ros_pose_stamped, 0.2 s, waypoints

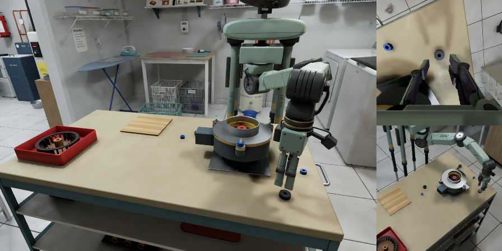R 875 83 74, -1 -1 -100, 94 -33 0, 45. Base. Camera 1412 -30 456, -87 -26 -42, -27 96 -3
pose: {position: {x: 0.8749, y: 0.0829, z: 0.0743}, orientation: {x: 0.816, y: 0.578, z: -0.005, w: 0.002}}
gripper: {position: 0.0454}
base: {forward: 0.0000, left: 0.0000, turn_left: 0.000}

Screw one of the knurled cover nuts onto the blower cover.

pose: {position: {x: 0.8763, y: 0.0853, z: 0.0463}, orientation: {x: 0.774, y: 0.633, z: 0.002, w: 0.001}}
base: {forward: 0.0000, left: 0.0005, turn_left: 0.000}
